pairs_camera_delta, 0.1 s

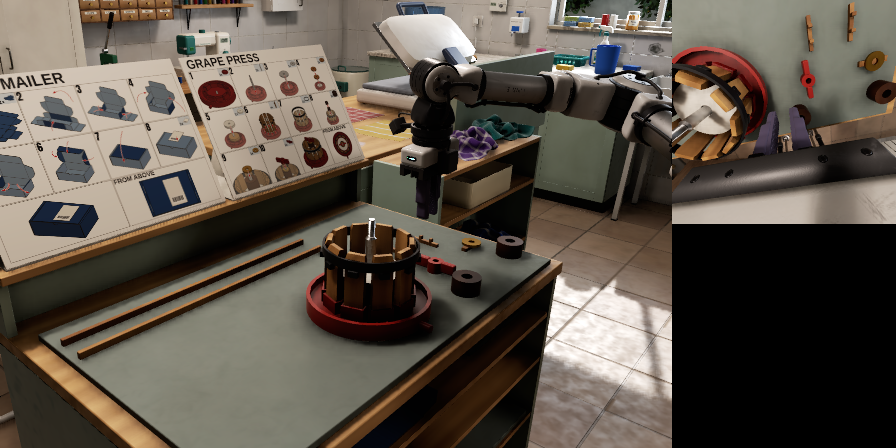R 160 -26 1068, 1 91 40, 65 -31 69, 17. Base. Camera 1412, 2 -93 -37

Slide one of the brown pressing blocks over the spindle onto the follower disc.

position x=+47 y=+3 z=+37 rotation rx=-0.6 ry=-0.1 rz=+0.3 grip=+40 | base forward=+0 left=+0 turn_left=+0.0
